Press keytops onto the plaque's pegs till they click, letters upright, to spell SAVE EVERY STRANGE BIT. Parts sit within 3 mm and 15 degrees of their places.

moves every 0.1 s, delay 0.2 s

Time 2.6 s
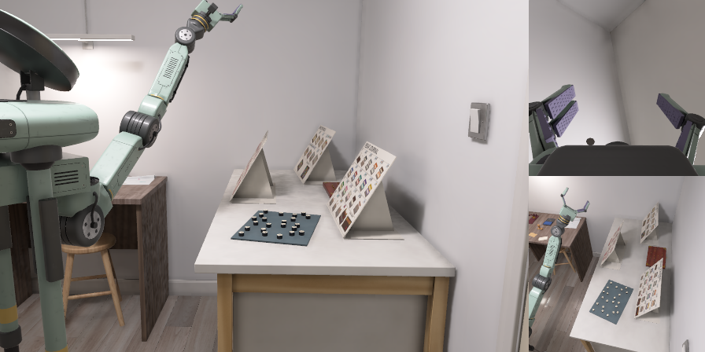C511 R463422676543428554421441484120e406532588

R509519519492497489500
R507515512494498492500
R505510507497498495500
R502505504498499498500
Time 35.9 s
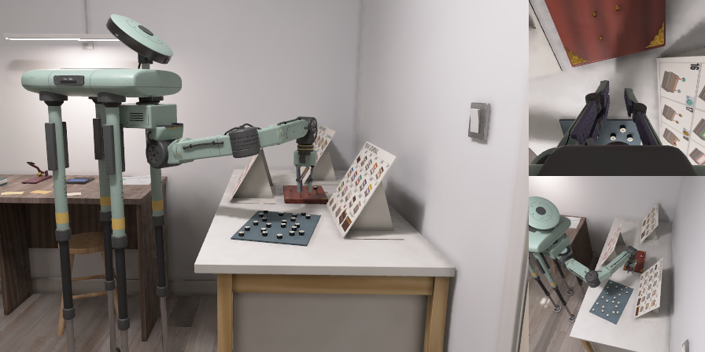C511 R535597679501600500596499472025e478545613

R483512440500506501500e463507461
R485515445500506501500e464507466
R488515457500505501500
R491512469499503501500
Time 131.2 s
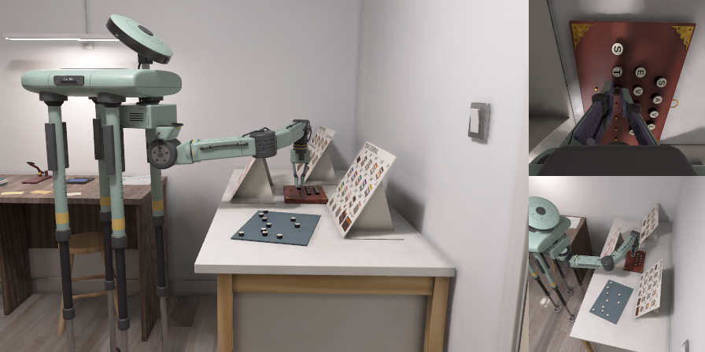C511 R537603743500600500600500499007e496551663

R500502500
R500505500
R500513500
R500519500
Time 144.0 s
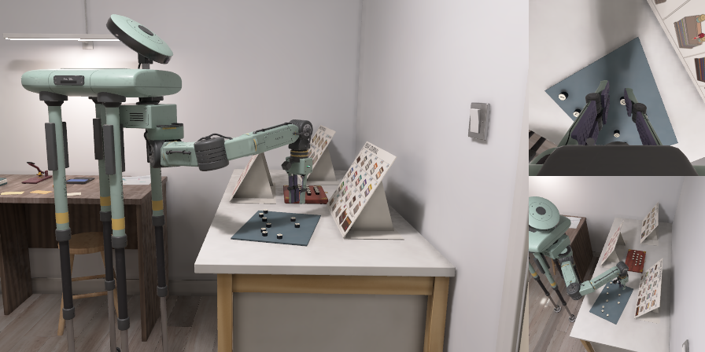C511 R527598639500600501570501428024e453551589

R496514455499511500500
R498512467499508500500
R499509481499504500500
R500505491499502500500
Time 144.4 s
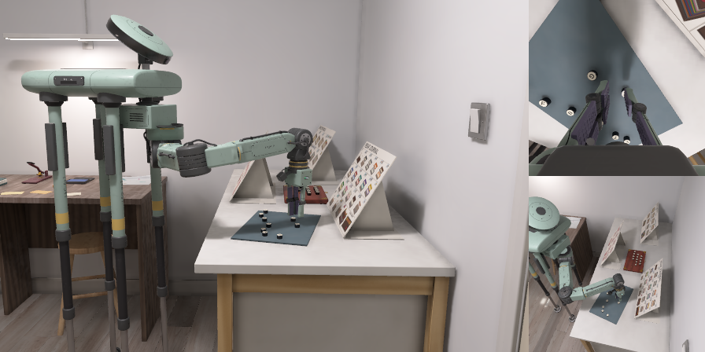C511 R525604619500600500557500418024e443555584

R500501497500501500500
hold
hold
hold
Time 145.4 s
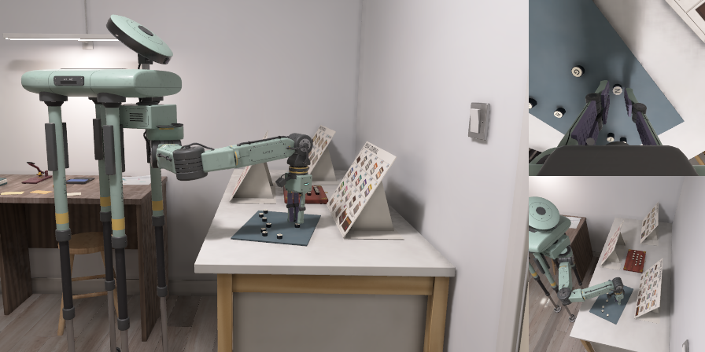C511 R525608616500600500556500417024e442557583

hold
R500500500
R499499500500500500492
R500492500500500500492
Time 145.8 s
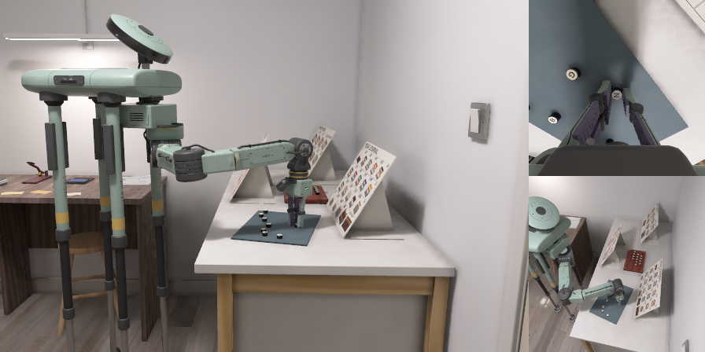C511 R525610616500600500556500417017e442558583

R501485501500501500492
R501479509500505500500
R501479520500511500500
R503482537500520500500e516486509
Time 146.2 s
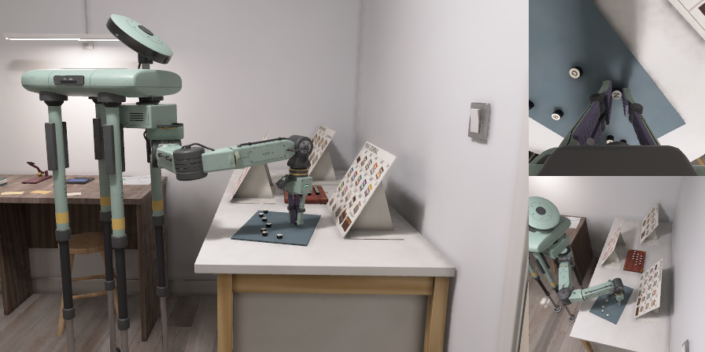C511 R525606617500600500554500416016e443555584

R505486550500529500500e524485514
R505492561500535500500e531488519
R506496567500538500500e536491524
R506499570500539500500e538492528
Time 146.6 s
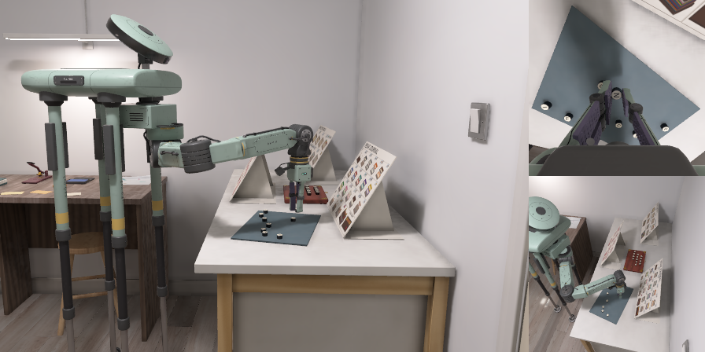C511 R527599637500600499518499402016e452550589

R506500571501540500500e538490532
R505500571501541500500e537490535
R505500570501541499500e536491539
R506500571500541499500e535492543
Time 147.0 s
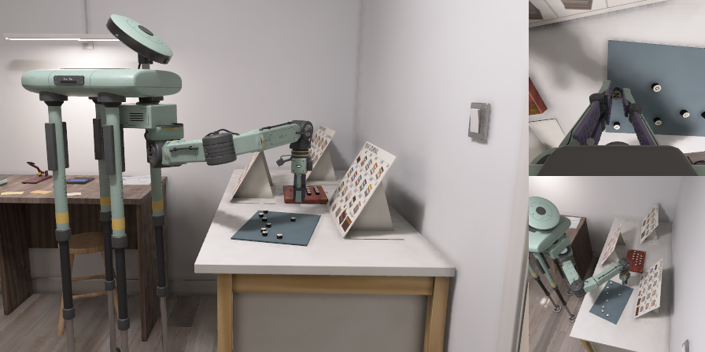C511 R530599663499600499468499405016e468546602

R506500570501541500500e534492548
R506500571501541500500e531492551
R506501570500540499500e527492553
R506503567500538499500e524496554
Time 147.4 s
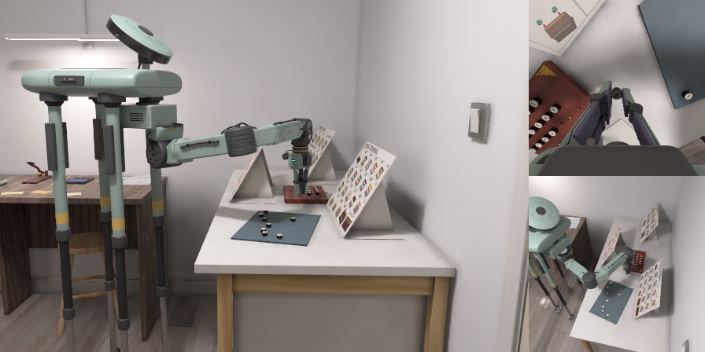C511 R533599692499600499421499439016e483542622

R505505561501535499500e519499550
R504507548501529499500e513501540
R504506535501521499500e508501530
R503504519501513499500
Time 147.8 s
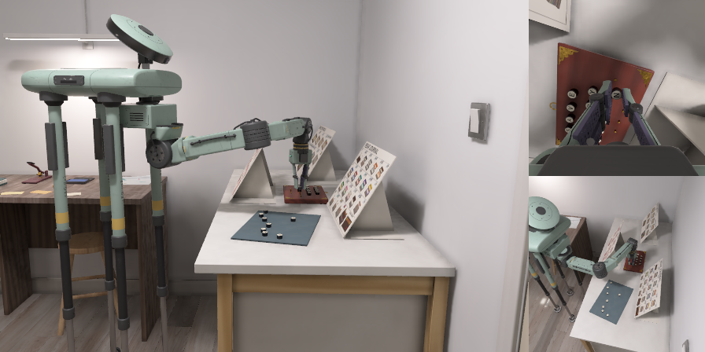C511 R535600719499600499401499486016e492541643

R501502509501506500500
R501501502500502500500
R500501501
hold
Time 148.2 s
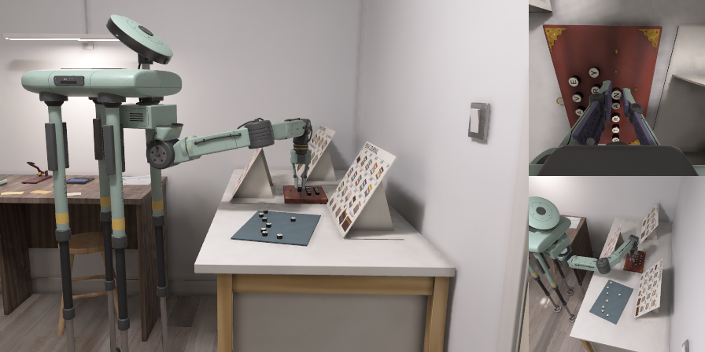C511 R536602727500600500400500502016e493541648

hold
hold
R500504500
R500508500
R500510500
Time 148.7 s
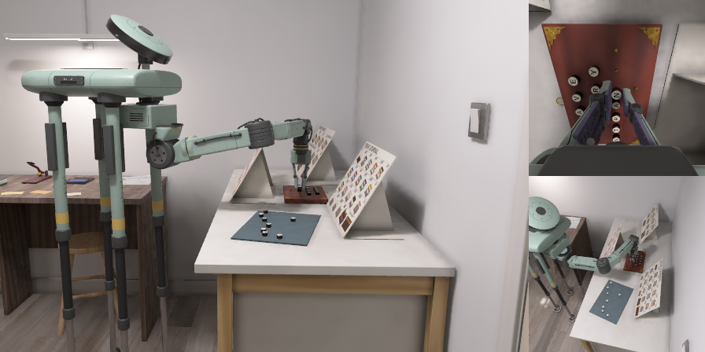C511 R536602727500600500400500503016e493542648

R500509500
R501506500
R500505500500500500510
R500502500500500500505
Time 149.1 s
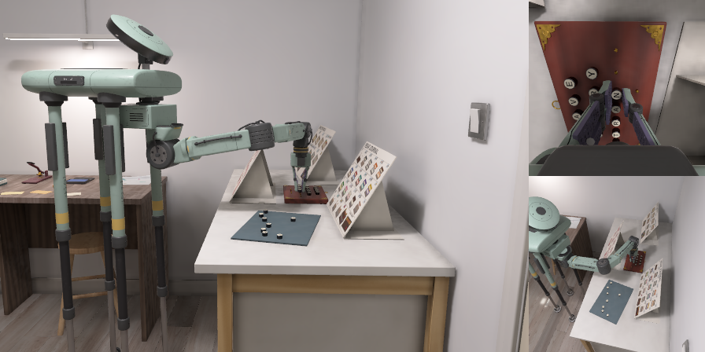C511 R536605727500600500400500503016e493544648

R500498500
R500493500
R500490500500500500487
R500492500
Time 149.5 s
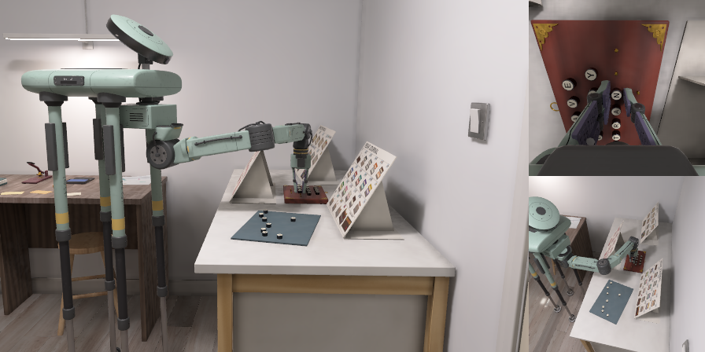C511 R536606727500600500400500503021e493543648

R500496500
hold
R500501500
R500503500
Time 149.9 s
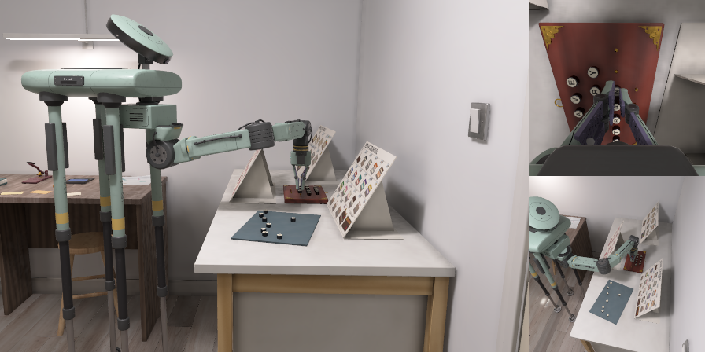C511 R536603727500600500400500503007e493543648

R500505500
R500512500
R500518500e501506499
R500518500
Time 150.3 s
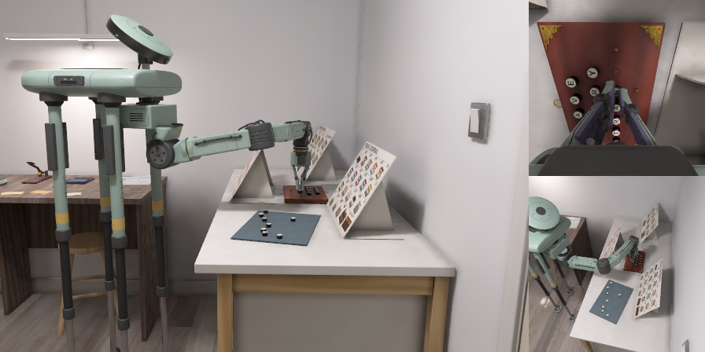C511 R536604727500600500400500503007e493543648

R500518500
hold
hold
R500503500
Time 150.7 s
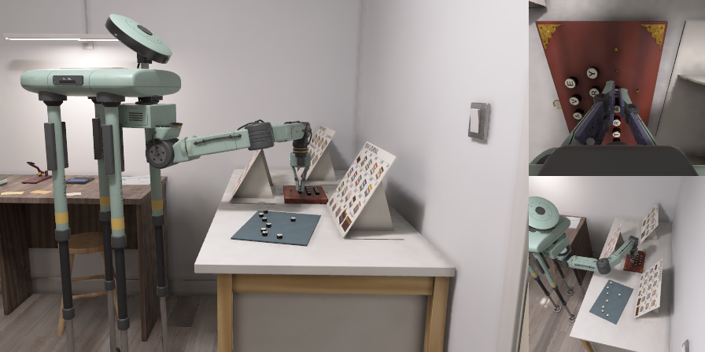C511 R536605727501600500400501503007e493543648

R500490498500499501500
R499482491500496501500
R497479480500491500518
R495486465500484500500e490492468
R494493451500478501500e485495456
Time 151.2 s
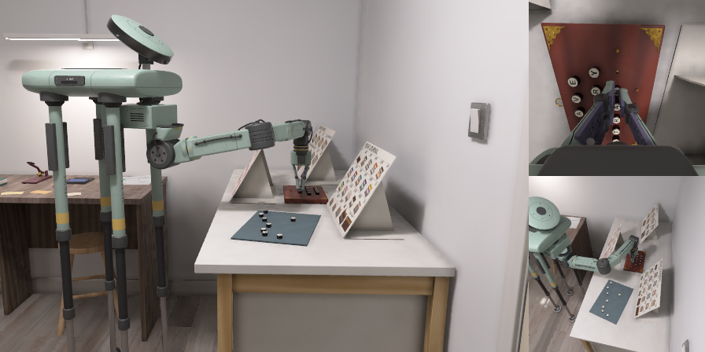C511 R536600725500600500400500499007e492541645

R493496440500474501500e479499446
R492498435500472500500e476503446
R491500433500470500500e472506446
R491501432500469501500e469508449
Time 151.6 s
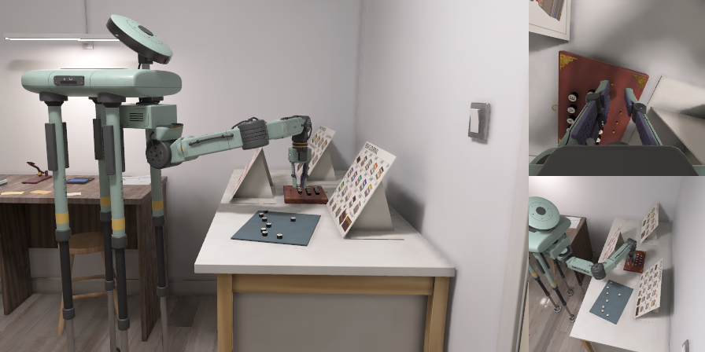C511 R533597703500600500406500466025e483540624

R491500431499469501500e467509453
R492501432499470501500e465509457
R492504432499470501500e463511460
R492508432499469500500e461512463
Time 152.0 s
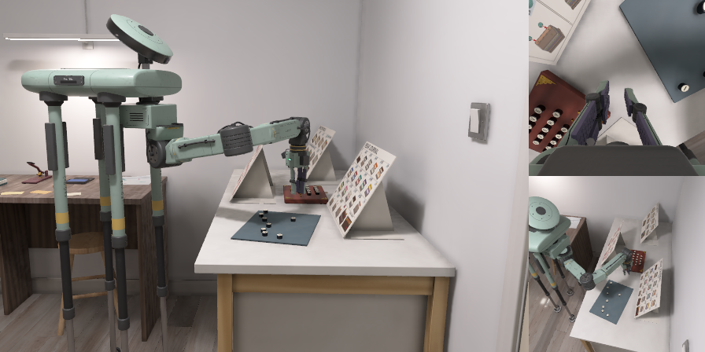C511 R528597672500600500433500425025e469544603

R492512437500471500500e462514468
R492514442500474501500e467514475
R494515453499479501500e473512481
R496513466499484500500
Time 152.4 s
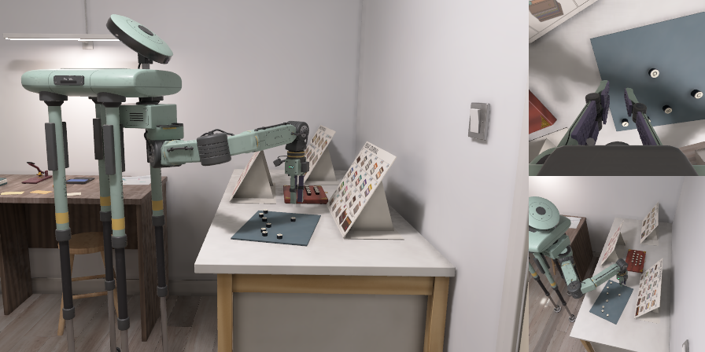C511 R525601648500600501465501406025e453550590

R498508481499491500500
R499504490499496500500
R500502497499498500500
hold
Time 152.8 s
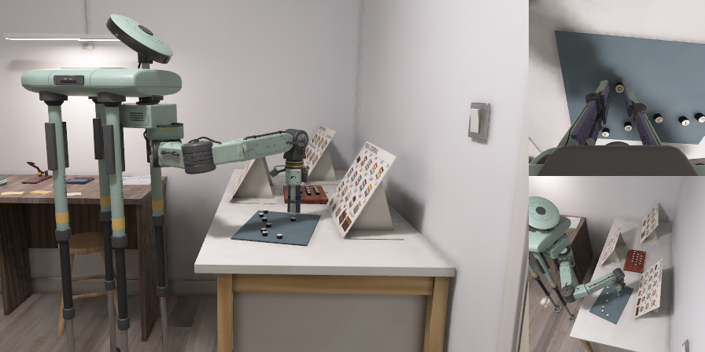C511 R523605635500600500484500401025e447553586

hold
hold
hold
R500505500
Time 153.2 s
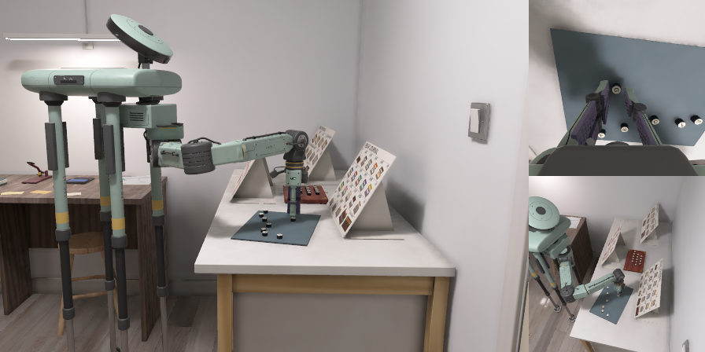C511 R523606634500600500485500401025e447553586

R500510500
R500512500
R500510500500500500489
R500507500
hold
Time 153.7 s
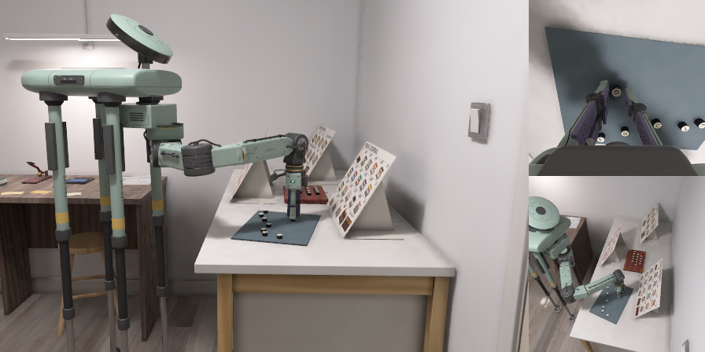C511 R523610634500600500485500401025e447555586

hold
R500498500500500500492
R500492500500500500492
R500485502500499500492
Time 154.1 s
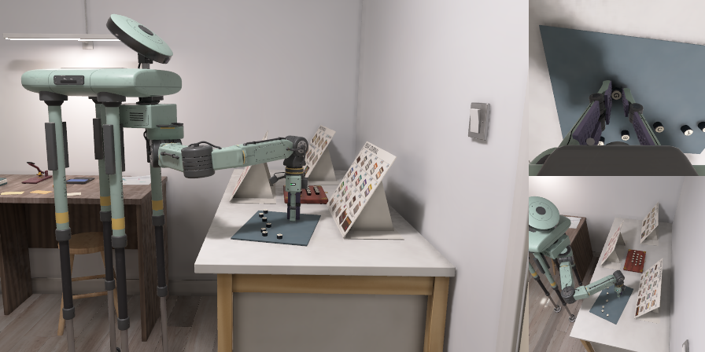C511 R523611634500600500485500401017e447556586

R501479510500494500500e504488503
R503478520500488500500e512487508
R506482537500479500500e523489515
R508486553500470500500e533494522
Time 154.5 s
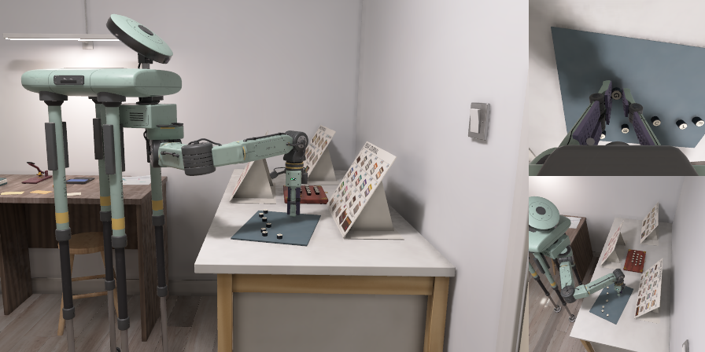C511 R523604637500600500491500400016e450551588

R509491566500463500500e541496530
R510496570500460500500e543500535
R511499573501458500500e544501541
R511500573501458500500e543501547
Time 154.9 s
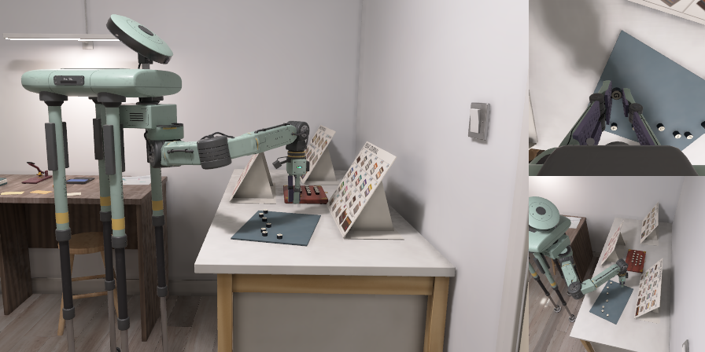C511 R527599660500600499535499407016e466549599

R511500573501458500500e539501549
R510501572500458499500e536502553
R510504569500460499500e531502554
R509506563501464500500e525504551
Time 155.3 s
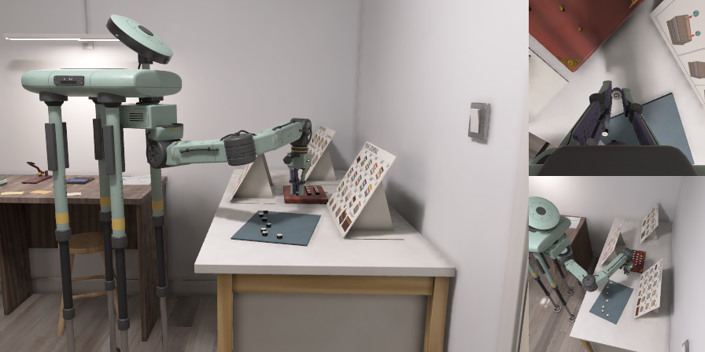C511 R532598691499600500583501444016e483550620

R508506551501471500500e517504541
R506506536501479499500
R503504521501488499500
R502502510501494500500
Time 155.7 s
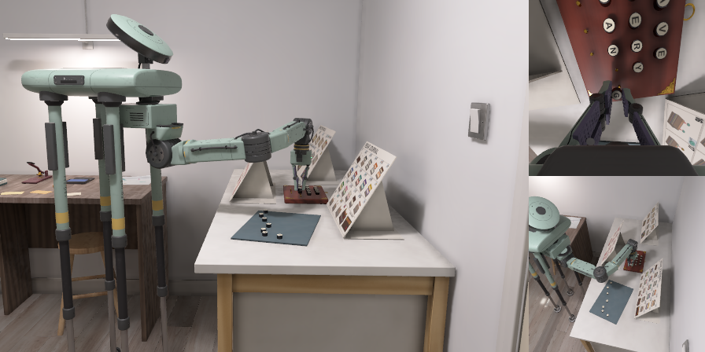C511 R536601716499600499600501492016e492551639

R501501503
hold
hold
hold
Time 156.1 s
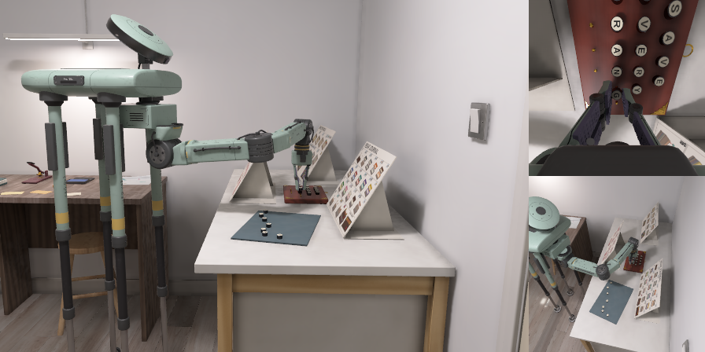C511 R536602719499600500600501498016e493552641

hold
R500506499
R500511499
R500513499
R500510500500500499510
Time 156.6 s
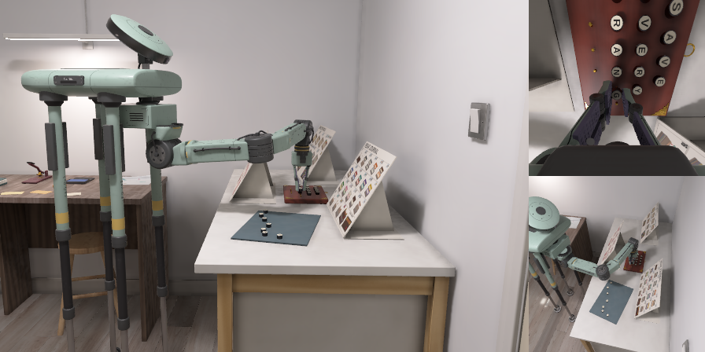C511 R536604719499600500600501497016e493553640

R500505500500500499505
R500501500
R500494500
R500489501500500500487
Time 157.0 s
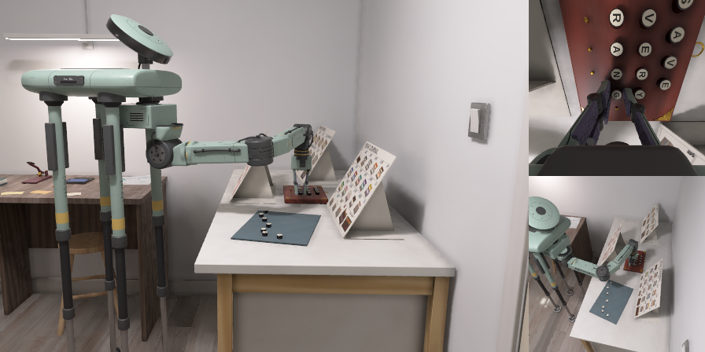C511 R537606719500600500600500497021e493555640

R500491500
R500496500
R500500500
R500501500
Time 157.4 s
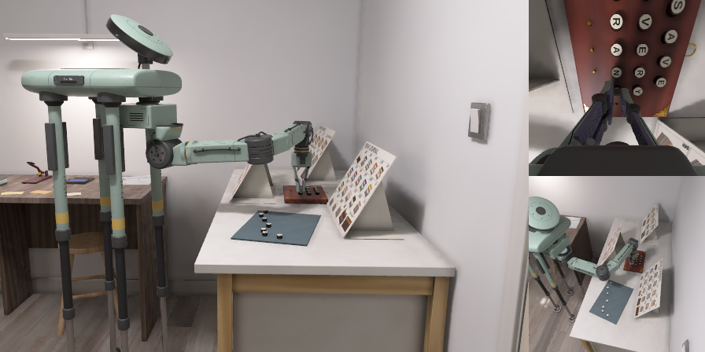C511 R537603719500600500600500497007e493553640

R500503500
R500504500e500498500
R500512500
R500517500
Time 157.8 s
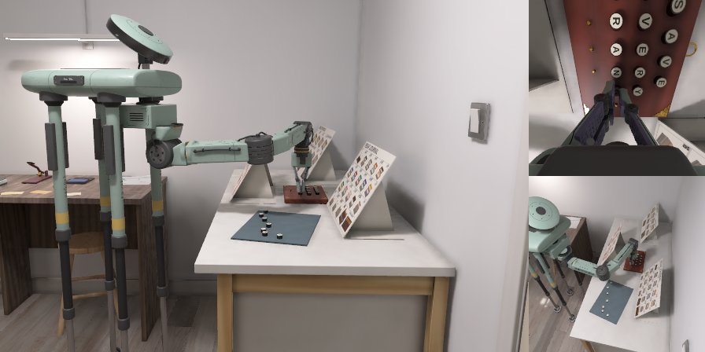C511 R537604719500600500600500497007e493553640

R500518500
hold
hold
R500503500
R500490498
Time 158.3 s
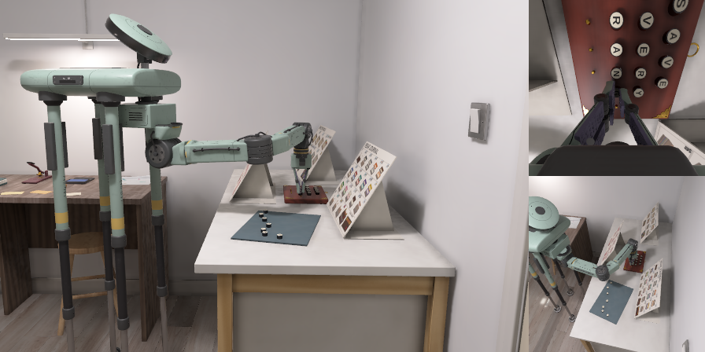C511 R536605719501600500600499497007e493554640

R498482492e497488494
R494480482500499500518
R490487467500497500500
R487493454500495500500
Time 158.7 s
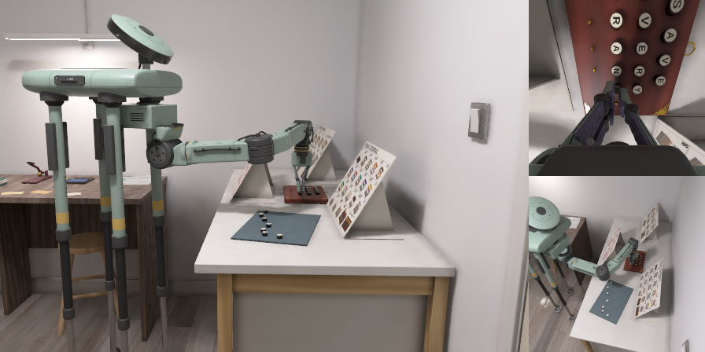C511 R536600717500600500600500497007e491551637

R485496445500494500500e478500452
R483498440500494501500e471501447
R482499436500494501500e467504448
R481501436499494501500e463505450
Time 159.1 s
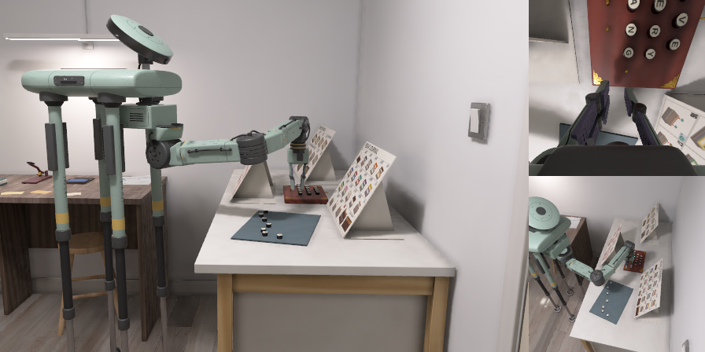C511 R529597694501600500600499506025e482551618

R481500437499494501500e459497454
R481500436500494501500e454488457
R482500437500494501500e453493461
R482500437499494500500e452500465
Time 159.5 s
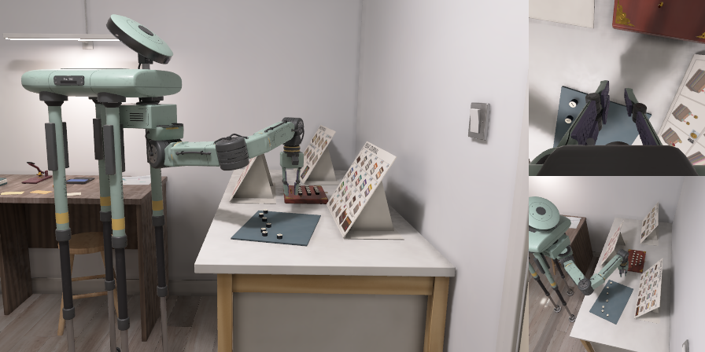C511 R521597667500600500599500514025e464550597

R482500437499494500500e452506469
R482500438500494501500e453508474
R482500438500494501500e449493478
R482501436499494500500e448488482
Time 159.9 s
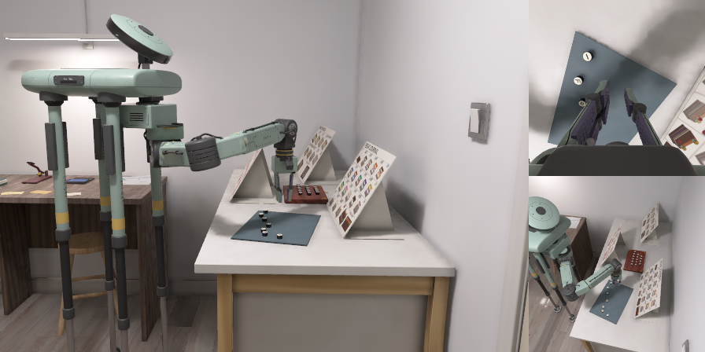C511 R513597644501600500598499522025e443552584

R482503436499494500500e453497486
R482507437500494500500e458508489
R484512442500495501500e464510492
R484514447499495500500e467512494
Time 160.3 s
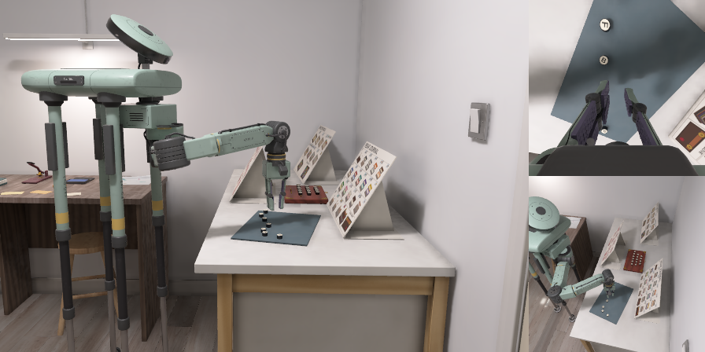C511 R505598617500600501595500531025e422551578

R488514458499496500500e475511496
R491512468499497500500e483508498
R495508482e490505499
R498505492499499500500e497501500
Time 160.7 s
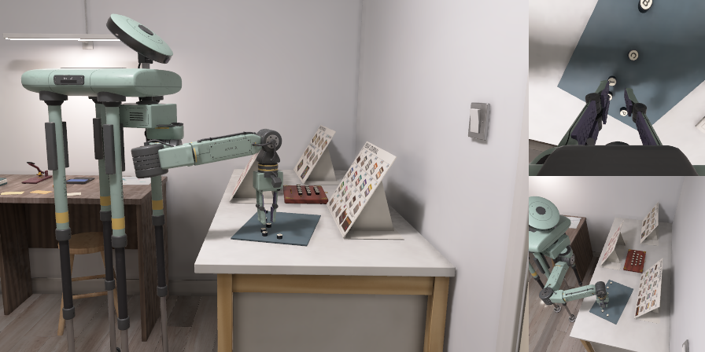C511 R499604597500600501593500537025e411555576

R500501498
hold
R500500500
hold
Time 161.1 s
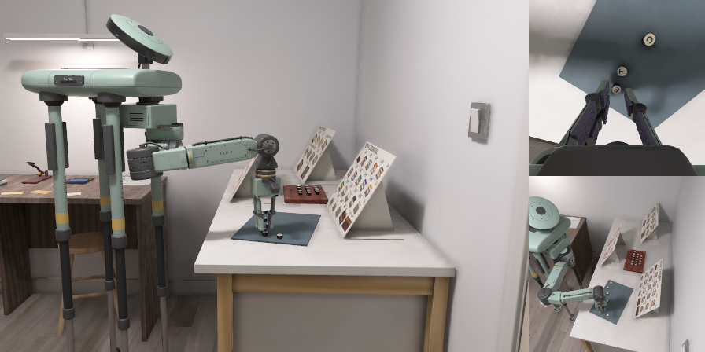C511 R498605594500600500592500538025e410556576

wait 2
R500505500
R500511500
R500513500
R500511500501500500489
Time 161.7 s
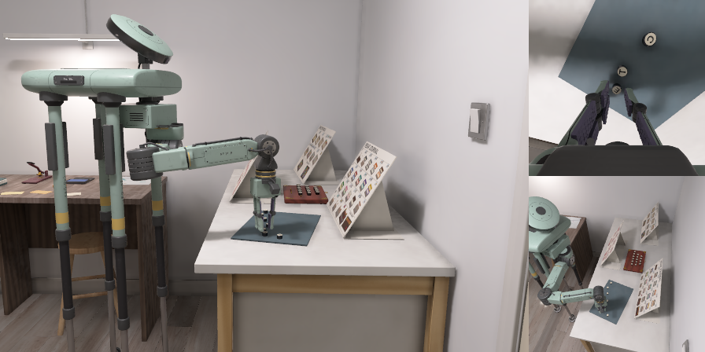C511 R498608593500600499593500538025e410557576

R500506500
R500502500500500500500
hold
R500499500500500500492
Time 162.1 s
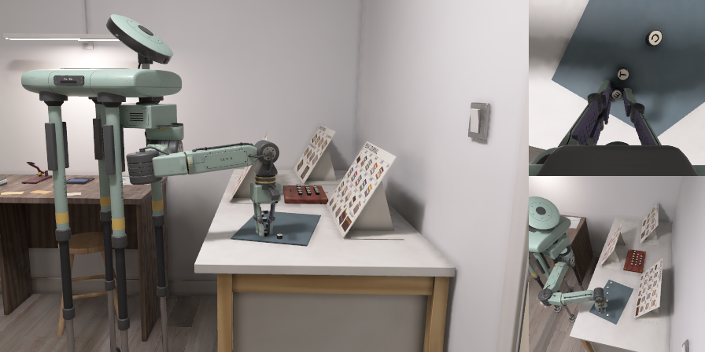C511 R498610593500600500593500538017e410559576

R500492500500500500492
R501485501500500500492
R503480509500496500500
R506479519500491500500e513486502
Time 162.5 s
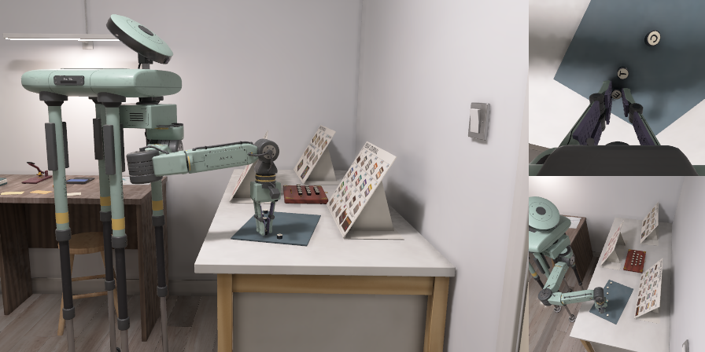C511 R498607594500600500593500538016e410557576

R510482533500485500500e521487503
R514485547500479500500e529492504
R518491558500474500500e539494507
R520496564500471500500e545496510
